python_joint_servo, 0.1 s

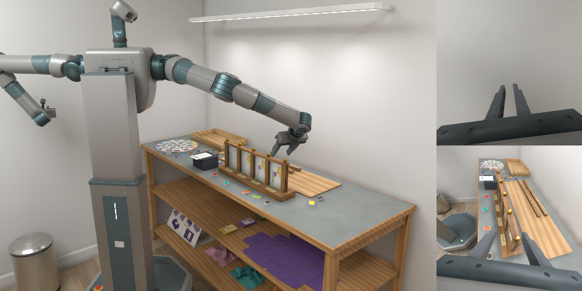R joints 96 140 -121 69 -38 75 -113, -5 -753 239, 63 31 -71, 43 -90 -1, 70. L joints 16 98 -92 128 121 96 146, 360 651 360, 87 50 4, 50 -87 -1, 22. Torso joints 908. Base. Camera -1622 -722 774, 94 15 -30, 15 -99 -2
right.servo_j([1.673, 2.445, -2.112, 1.213, -0.668, 1.314, -1.981])
right.gripper.move(0.070)
left.servo_j([0.272, 1.703, -1.602, 2.242, 2.108, 1.678, 2.551])
left.gripper.move(0.022)
torso.move(0.908)
base.move(0.000, 0.000, 0.000)

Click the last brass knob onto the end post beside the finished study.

right.servo_j([1.530, 2.589, -2.128, 1.441, -0.556, 1.142, -1.954])
left.servo_j([0.272, 1.699, -1.602, 2.238, 2.108, 1.678, 2.550])
torso.move(0.910)
